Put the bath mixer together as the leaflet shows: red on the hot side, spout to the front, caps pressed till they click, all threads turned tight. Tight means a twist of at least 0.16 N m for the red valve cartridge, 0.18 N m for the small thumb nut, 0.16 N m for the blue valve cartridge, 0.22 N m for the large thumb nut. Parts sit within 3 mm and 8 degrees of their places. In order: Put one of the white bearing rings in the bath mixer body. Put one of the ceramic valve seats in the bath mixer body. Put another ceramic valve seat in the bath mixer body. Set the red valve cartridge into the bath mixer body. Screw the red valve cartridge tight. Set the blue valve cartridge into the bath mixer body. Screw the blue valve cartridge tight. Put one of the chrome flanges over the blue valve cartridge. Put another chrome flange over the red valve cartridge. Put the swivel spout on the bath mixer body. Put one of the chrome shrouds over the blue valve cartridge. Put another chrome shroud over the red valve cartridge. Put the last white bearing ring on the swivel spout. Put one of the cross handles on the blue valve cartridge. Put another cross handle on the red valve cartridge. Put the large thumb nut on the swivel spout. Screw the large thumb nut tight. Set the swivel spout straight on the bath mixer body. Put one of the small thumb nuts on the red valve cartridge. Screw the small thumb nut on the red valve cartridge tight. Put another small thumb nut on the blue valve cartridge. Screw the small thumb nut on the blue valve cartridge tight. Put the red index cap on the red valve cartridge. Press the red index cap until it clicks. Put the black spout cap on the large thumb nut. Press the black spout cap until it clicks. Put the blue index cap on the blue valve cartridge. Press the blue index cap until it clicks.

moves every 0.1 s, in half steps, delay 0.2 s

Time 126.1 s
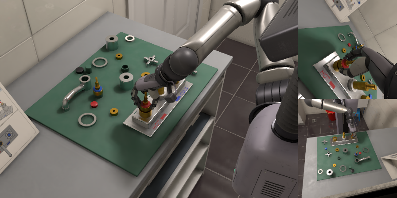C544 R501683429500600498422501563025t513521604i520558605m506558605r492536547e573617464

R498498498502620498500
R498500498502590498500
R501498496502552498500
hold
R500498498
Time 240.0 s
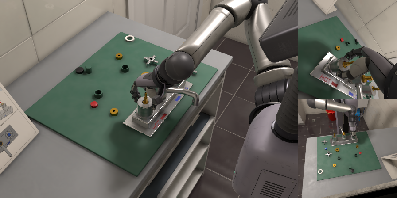C544 R501680429500600500423500563046t513508605i520567605m506567605r491536547e572623468

Rr500499505
Rr500499504
R500486500i499500500r500500503
R499464506r500500502
R495450530
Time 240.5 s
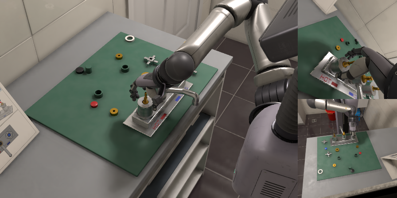C544 R501680429500600500423500563056t512505605i520573605m506574605r491534554e572623468

R489456565500502500500
R486476597
R484498617
R482512625500502500500
R481520627e534554522
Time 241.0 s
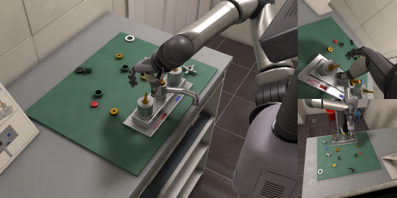C544 R499673444500600499423500564056t512505605i520573605m506574605r491534555e581627471

R482522625
R482522625502502500500
R481522627502504500500
R481522627
R482522625
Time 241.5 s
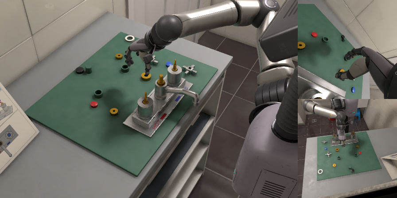C544 R495677469500600499424501565056t512505605i520573605m506574605r491534555e586636474

R482520625
R482520625502502500500
R482520625
R482520625e459510501
R482520625502502500500
